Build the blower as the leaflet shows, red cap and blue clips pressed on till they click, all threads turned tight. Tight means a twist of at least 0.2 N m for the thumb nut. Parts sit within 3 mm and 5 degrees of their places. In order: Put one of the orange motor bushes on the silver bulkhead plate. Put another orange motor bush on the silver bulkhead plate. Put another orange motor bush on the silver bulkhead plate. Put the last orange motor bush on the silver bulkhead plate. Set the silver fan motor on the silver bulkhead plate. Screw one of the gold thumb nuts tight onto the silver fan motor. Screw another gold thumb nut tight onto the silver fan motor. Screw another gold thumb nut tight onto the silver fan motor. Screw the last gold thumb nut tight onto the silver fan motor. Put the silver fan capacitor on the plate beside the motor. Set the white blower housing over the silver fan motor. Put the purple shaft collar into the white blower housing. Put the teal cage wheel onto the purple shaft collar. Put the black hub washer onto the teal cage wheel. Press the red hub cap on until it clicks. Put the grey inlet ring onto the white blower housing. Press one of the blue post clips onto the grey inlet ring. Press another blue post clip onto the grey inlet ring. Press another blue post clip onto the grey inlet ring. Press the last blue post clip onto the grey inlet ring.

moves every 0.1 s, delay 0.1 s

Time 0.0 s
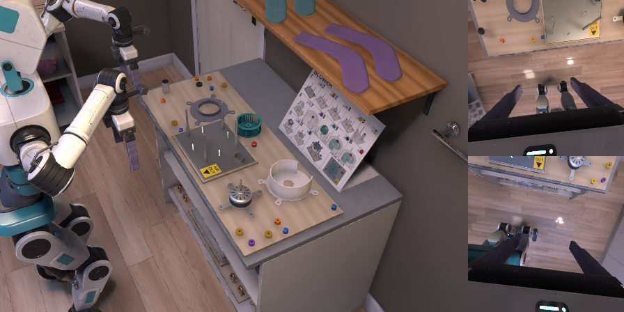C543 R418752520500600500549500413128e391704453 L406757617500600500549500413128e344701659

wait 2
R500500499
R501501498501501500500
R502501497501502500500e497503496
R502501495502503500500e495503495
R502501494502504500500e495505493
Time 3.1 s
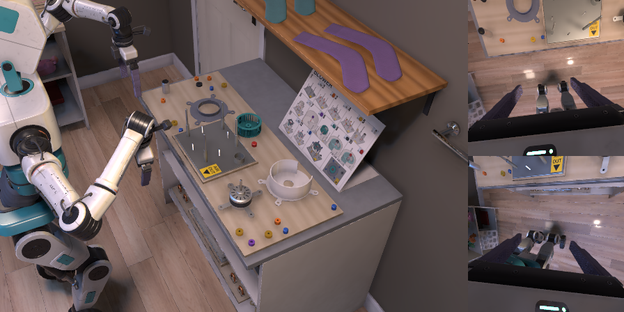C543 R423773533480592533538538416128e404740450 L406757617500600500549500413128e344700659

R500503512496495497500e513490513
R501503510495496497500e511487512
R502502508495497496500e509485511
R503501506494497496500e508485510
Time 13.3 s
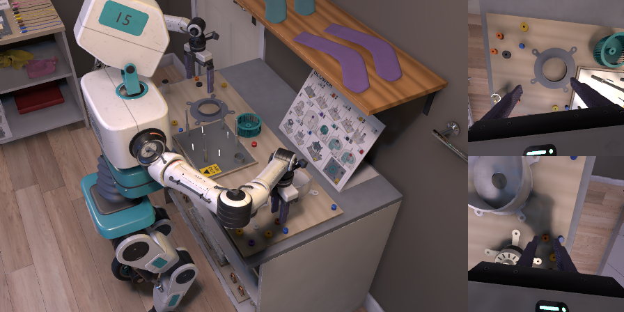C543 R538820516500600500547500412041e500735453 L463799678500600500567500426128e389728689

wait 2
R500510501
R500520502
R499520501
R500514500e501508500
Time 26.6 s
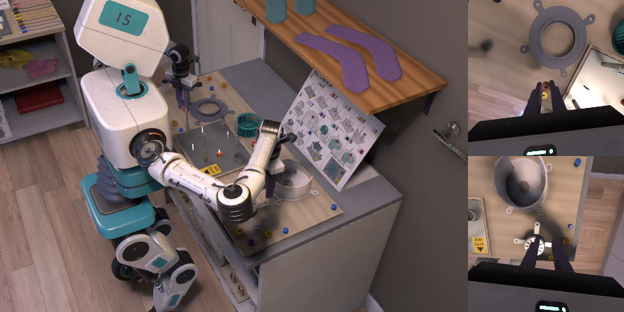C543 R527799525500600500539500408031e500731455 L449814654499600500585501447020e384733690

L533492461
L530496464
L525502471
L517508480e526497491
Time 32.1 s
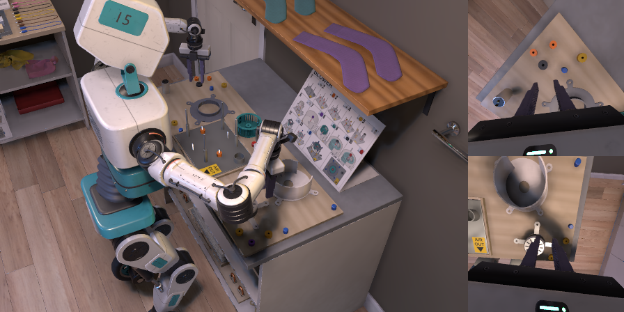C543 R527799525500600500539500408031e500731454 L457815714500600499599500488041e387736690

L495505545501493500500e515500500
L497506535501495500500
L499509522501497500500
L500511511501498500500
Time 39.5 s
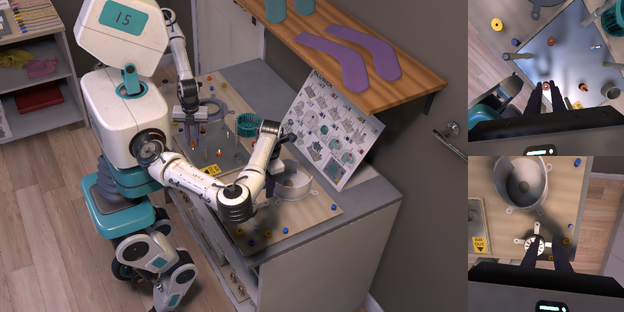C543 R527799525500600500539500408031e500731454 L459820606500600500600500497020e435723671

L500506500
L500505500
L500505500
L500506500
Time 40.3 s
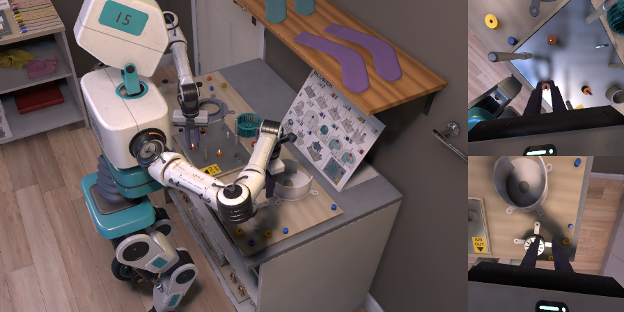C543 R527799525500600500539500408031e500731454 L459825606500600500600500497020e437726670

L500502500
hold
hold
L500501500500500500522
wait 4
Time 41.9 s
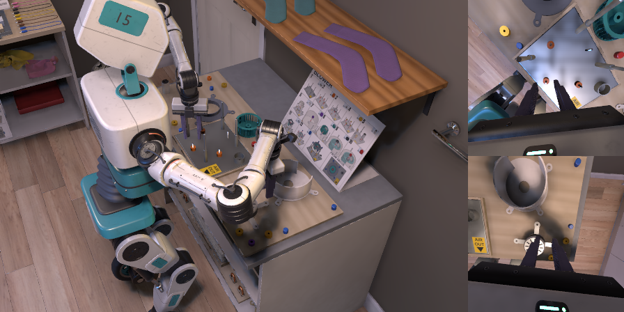C543 R527799525500600500539500408031e500732454 L459805609500600500600500497042e426714674

L502450523500498501500
L503460531501497501500
L504476543501497500500
L505490552500497500500
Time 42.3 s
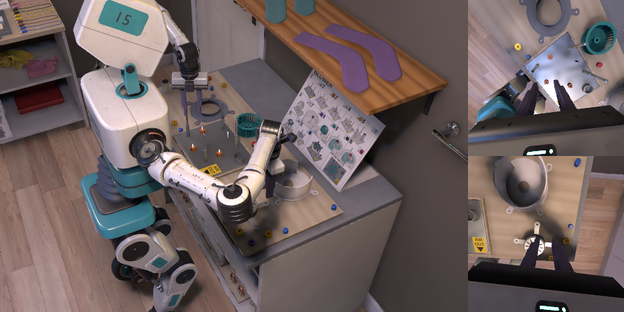C543 R527799525500600500539500408031e500731454 L460786621500600500600500500042e411711680

L505501555500496501500
L505509555501496501500e473515512
L505514554501496500500
L505517553501496500500
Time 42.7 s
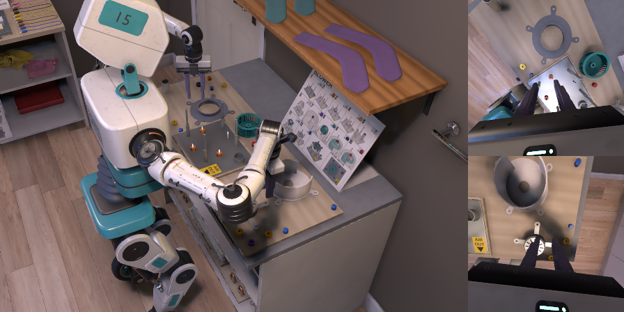C543 R527799525500600500539500408031e500732454 L463787644500600499600500506042e398719686

L505519554501496500500
L505519554501496500500
L505518553501496500500
L505518553501496500500e495507502
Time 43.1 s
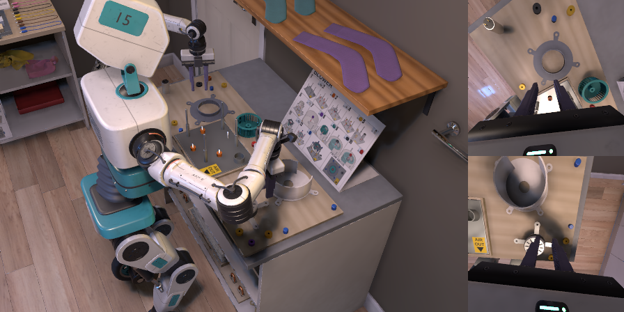C543 R527799525500600500539500408031e500732454 L464795668500600499599500512042e392726689

L505519553502496500500
L505518553502496500500
L505518553501496500500
L506518553501496499500
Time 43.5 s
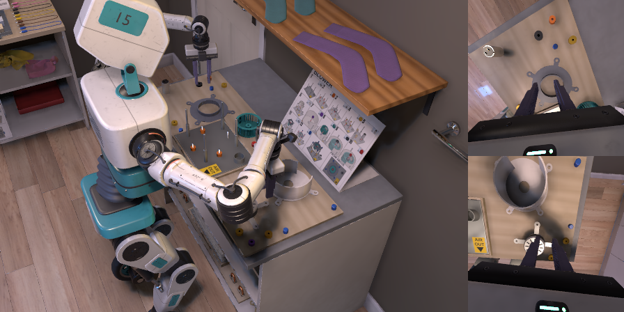C543 R527799525500600500539500408031e500732454 L466802691499600499598501517042e392729689

L506518553501496499500
L506518553501496500500
L506518552501496500500
L506518548501497499500
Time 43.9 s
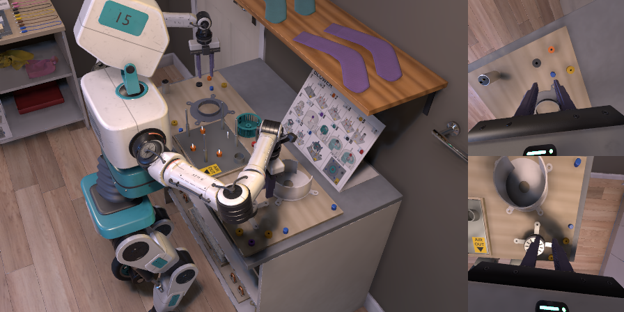C543 R527799525500600500539500408031e500732454 L468810714499600499597501523042e400734689

L505517542501497499500
L504516531
L504515518502499500500
L503512508
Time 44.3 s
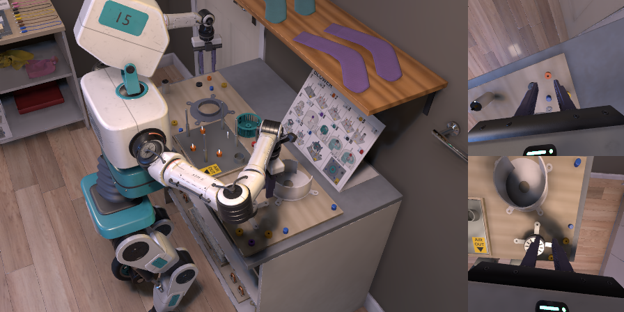C543 R527799525500600500539500408031e500732454 L469817730500600499596500527042e410739687

L502506503
L501502500
hold
hold
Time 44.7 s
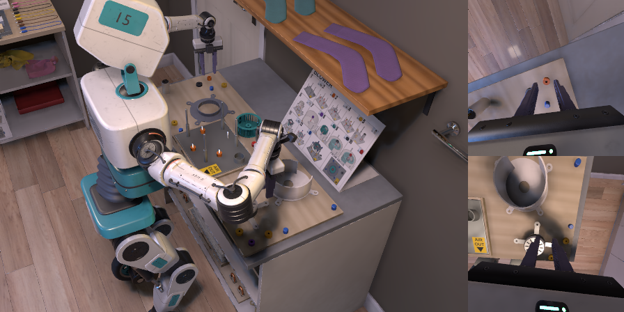C543 R527799525500600500539500408031e500732454 L470820731500600500596500527042e410740687

hold
L501511501
L501520502
L501520502
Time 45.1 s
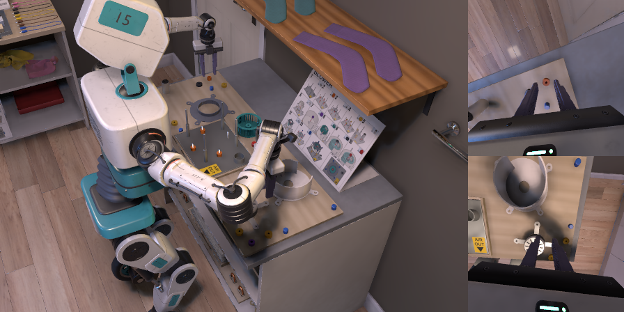C543 R527799525500600500539500408031e500732454 L470824731500600500596500527042e412742687

L501514501
L500508499
hold
hold
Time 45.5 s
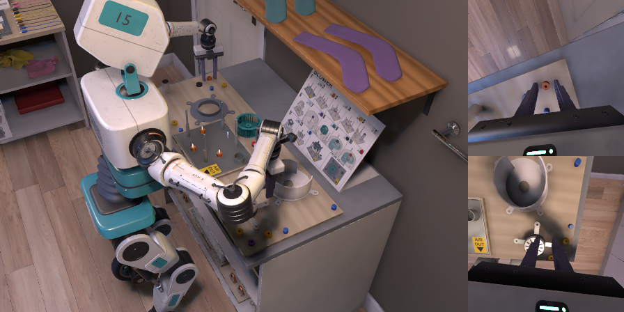C543 R527799525500600500539500408031e500732454 L470828731500600500596500527042e412744686

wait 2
L500500500500500500460
L500500500500500500460
L500500500500500500460
L500500500500500500471
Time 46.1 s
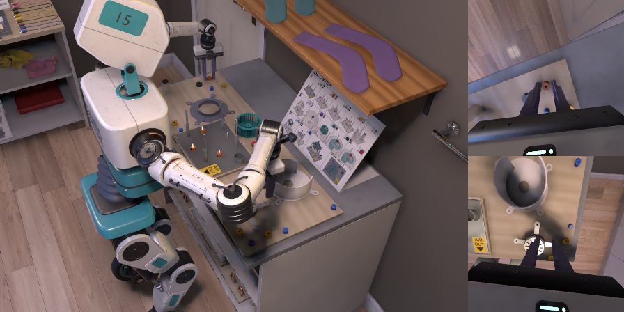C543 R527799525500600500539500408031e500732454 L470828731500600500596500527020e412744686

hold
hold
L500495500
L500486500
L502478492e494485502
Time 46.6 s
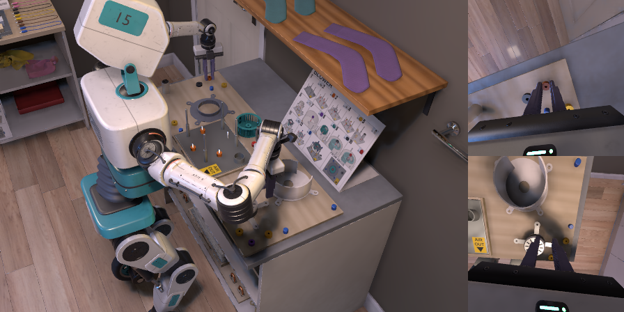C543 R527799525500600500539500408031e500732454 L470827731500600500596500527019e412743687

L505475477e487479503
L507475464
L509476455
L510478452
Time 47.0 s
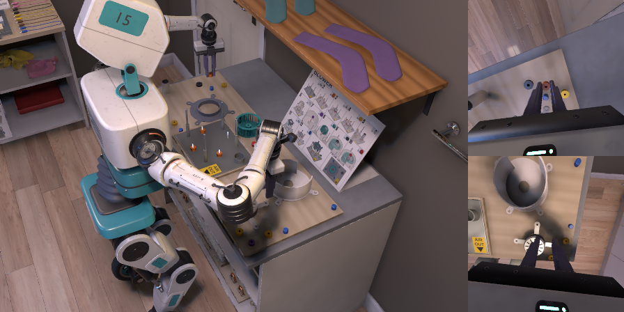C543 R527799525500600500539500408031e500732455 L473816720500600501596500527019e405734688

L510478451
L511478450
L511478450
L511478450e505486496
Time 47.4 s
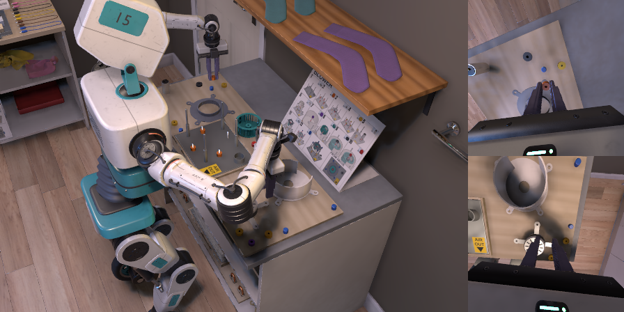C543 R527799525500600500539500408031e500732455 L477806698500600501596500527019e404729687

L511478450e510483494
L510478450
L511478450
L511478450
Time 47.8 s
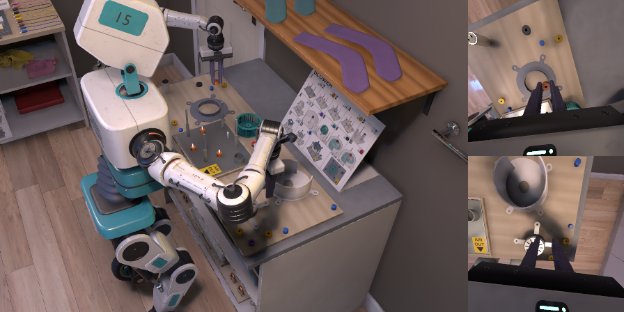C543 R527799525500600500539500408031e500731455 L482797677500600501596500527019e409722685

L510479450
L511479450
L511480450e522483484
L511485449e523484482
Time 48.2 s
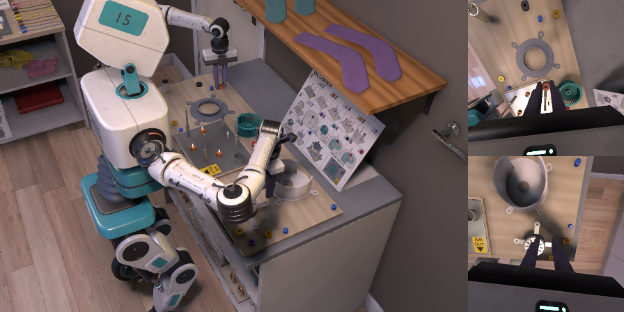C543 R527799525500600500539500408031e500732455 L487787655500600501596500527019e418716679

L511491448e525488481
L510505451e525495483
L509523459
L507539470
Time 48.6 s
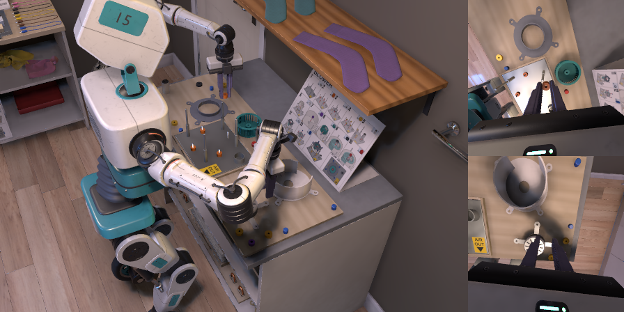C543 R527799525500600500539500408031e500731455 L492786633500600501596500527019e429713671

L505549481
L503549489
L501542493
L501531496e507511498
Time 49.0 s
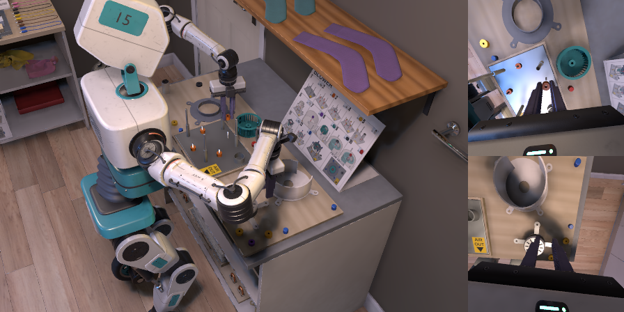C543 R527799525500600500539500408031e500732455 L493806625499600500596501527019e436722669

L501521498
L501512499
L500506500
hold
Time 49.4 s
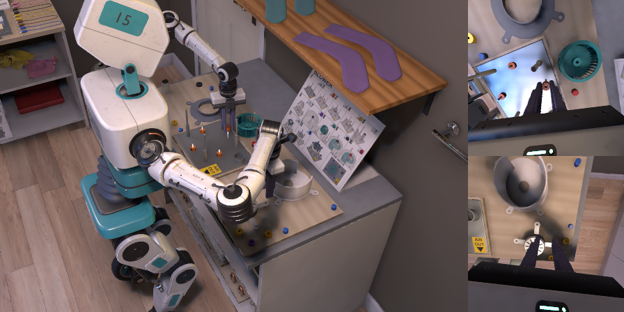C543 R527799525500600500539500408031e500732454 L494815624500600500596500527019e438724669

hold
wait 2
L500501500
L500503500
L500505500
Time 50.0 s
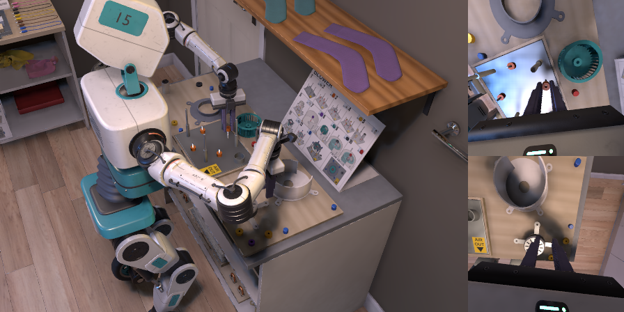C543 R527799525500600500539500408031e500732454 L494815624500600500596500527019e438724669

L500505500
L500505500
L500505500
L500506500
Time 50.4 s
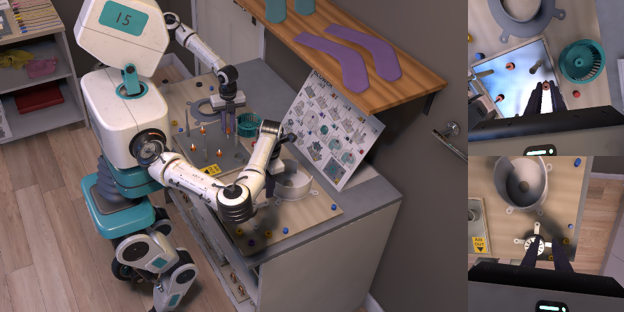C543 R527799525500600500539500408031e500732454 L494818624500600500596500527019e438726669

L500506500
L500506500
L500505500
L500505500
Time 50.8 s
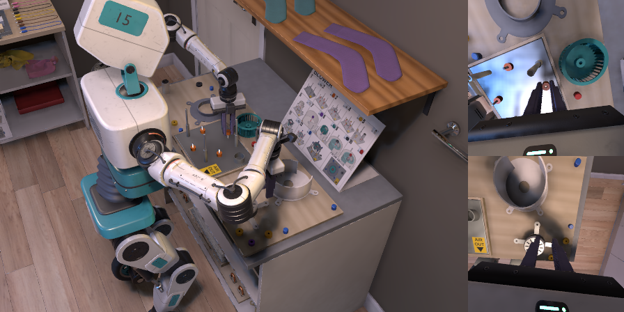C543 R527799525500600500539500408031e500732454 L494820624500600500596500527019e439727669

L500506500
L500506500
L500506500
L500506500
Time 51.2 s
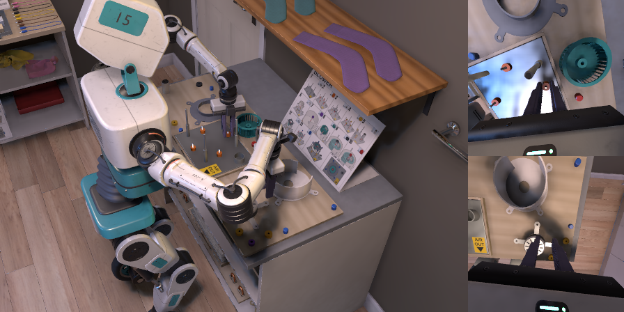C543 R527799525500600500539500408031e500732454 L494823624500600500596500527019e439728669

L500506500
L500505500
L500504500
L500502500
